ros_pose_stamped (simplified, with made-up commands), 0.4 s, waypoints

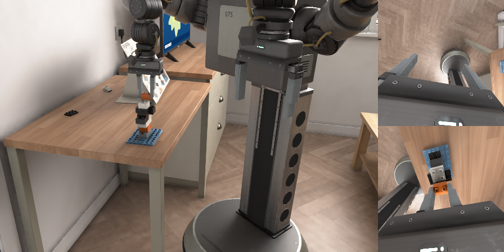R 372 -204 155, 0 0 -100, 66 -76 0, 30. L 459 371 307, 0 0 -100, 0 -100 0, 110. Base. Camera 952 758 516, -58 -72 -40, -79 62 2
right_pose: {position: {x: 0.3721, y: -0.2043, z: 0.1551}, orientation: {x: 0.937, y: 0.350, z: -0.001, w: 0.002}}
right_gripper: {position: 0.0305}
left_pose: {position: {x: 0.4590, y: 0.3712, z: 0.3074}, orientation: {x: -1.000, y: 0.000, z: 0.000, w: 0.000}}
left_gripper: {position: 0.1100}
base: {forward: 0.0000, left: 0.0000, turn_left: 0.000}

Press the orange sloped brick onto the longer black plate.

right_pose: {position: {x: 0.3735, y: -0.2037, z: 0.1414}, orientation: {x: 0.937, y: 0.350, z: -0.001, w: 0.002}}
right_gripper: {position: 0.0009}
left_pose: {position: {x: 0.4592, y: 0.3711, z: 0.3076}, orientation: {x: -1.000, y: 0.000, z: 0.000, w: 0.000}}
base: {forward: -0.0003, left: 0.0000, turn_left: 0.000}
